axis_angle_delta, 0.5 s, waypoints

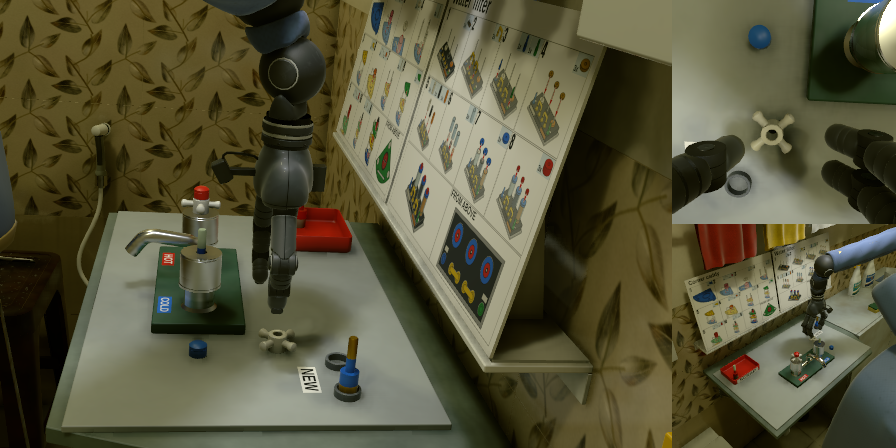R 656 -135 97, 0 0 -100, -28 96 0, 60, tips 0 -42 177, 15 40 178, -15 41 178. Camera 816 -1072 510, -9 94 -33, 99 13 10

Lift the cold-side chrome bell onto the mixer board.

position: -7.3 3.2 6.7; rotation: -0.52 0.85 0.02 0.3; gripper: 6.1; thumb: 0.0 -0.1 0.0; index: 0.0 0.1 0.0; middle: 0.0 0.1 0.0
